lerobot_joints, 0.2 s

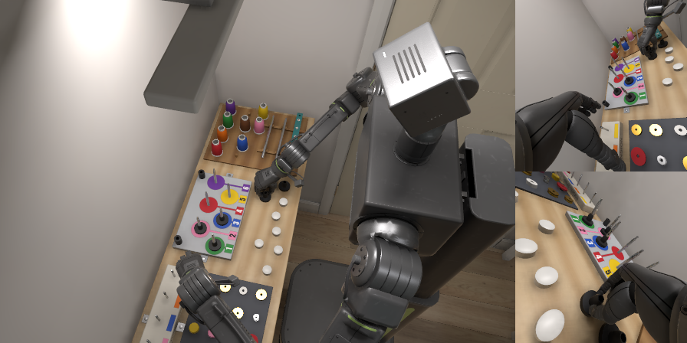R joints 5 53 -55 113 8 -40 43, 359 -183 23, 0 0 -100, 90 44 0, 6, tips 12 24 104, 13 51 105, 5 36 62, -8 34 55, -18 33 50. L joints 18 47 -26 115 63 -69 -19, 452 188 196, 0 0 -100, -57 82 0, 81, tips 13 10 103, 18 -89 104, 3 -89 105, -11 -90 102, -24 -88 86. Torso joints 819. Base. Camera 236 504 1201, 12 -54 -83, -98 -21 0
{"right_j1.pos": 4.7, "right_j2.pos": 53.2, "right_j3.pos": -54.6, "right_j4.pos": 112.5, "right_j5.pos": 8.5, "right_j6.pos": -39.8, "right_j7.pos": 42.6, "right_grip.pos": 8, "right_thumb_x.pos": 12.3, "right_thumb_y.pos": 24.5, "right_thumb_z.pos": 104.5, "right_index_x.pos": 13.2, "right_index_y.pos": 50.8, "right_index_z.pos": 105.5, "right_middle_x.pos": 5.2, "right_middle_y.pos": 36.3, "right_middle_z.pos": 62.4, "right_ring_x.pos": -7.9, "right_ring_y.pos": 33.6, "right_ring_z.pos": 55.2, "right_little_x.pos": -17.8, "right_little_y.pos": 33.0, "right_little_z.pos": 50.0, "left_j1.pos": 17.6, "left_j2.pos": 47.1, "left_j3.pos": -25.6, "left_j4.pos": 115.0, "left_j5.pos": 63.4, "left_j6.pos": -69.4, "left_j7.pos": -19.1, "left_grip.pos": 100, "left_thumb_x.pos": 12.6, "left_thumb_y.pos": 10.3, "left_thumb_z.pos": 103.3, "left_index_x.pos": 17.7, "left_index_y.pos": -89.0, "left_index_z.pos": 104.3, "left_middle_x.pos": 3.3, "left_middle_y.pos": -89.5, "left_middle_z.pos": 105.3, "left_ring_x.pos": -10.6, "left_ring_y.pos": -90.1, "left_ring_z.pos": 102.1, "left_little_x.pos": -23.7, "left_little_y.pos": -87.8, "left_little_z.pos": 85.8, "t1.pos": 818.7, "forward.pos": 0.0, "left.pos": 0.0, "turn_left.pos": 0.0}

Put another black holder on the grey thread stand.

{"right_j1.pos": 4.7, "right_j2.pos": 53.2, "right_j3.pos": -54.6, "right_j4.pos": 112.5, "right_j5.pos": 8.5, "right_j6.pos": -39.8, "right_j7.pos": 42.6, "right_grip.pos": 0, "right_thumb_x.pos": 13.3, "right_thumb_y.pos": 31.4, "right_thumb_z.pos": 103.0, "right_index_x.pos": 14.2, "right_index_y.pos": 43.4, "right_index_z.pos": 103.5, "right_middle_x.pos": 5.2, "right_middle_y.pos": 36.3, "right_middle_z.pos": 60.4, "right_ring_x.pos": -7.9, "right_ring_y.pos": 33.6, "right_ring_z.pos": 54.2, "right_little_x.pos": -17.3, "right_little_y.pos": 33.1, "right_little_z.pos": 49.8, "left_j1.pos": 17.6, "left_j2.pos": 47.1, "left_j3.pos": -25.6, "left_j4.pos": 115.0, "left_j5.pos": 63.4, "left_j6.pos": -69.4, "left_j7.pos": -19.1, "left_grip.pos": 100, "left_thumb_x.pos": 12.6, "left_thumb_y.pos": 10.3, "left_thumb_z.pos": 103.3, "left_index_x.pos": 17.8, "left_index_y.pos": -89.0, "left_index_z.pos": 104.3, "left_middle_x.pos": 3.3, "left_middle_y.pos": -89.5, "left_middle_z.pos": 105.3, "left_ring_x.pos": -10.6, "left_ring_y.pos": -90.1, "left_ring_z.pos": 102.1, "left_little_x.pos": -23.7, "left_little_y.pos": -87.8, "left_little_z.pos": 85.8, "t1.pos": 818.7, "forward.pos": 0.0, "left.pos": 0.0, "turn_left.pos": 0.0}
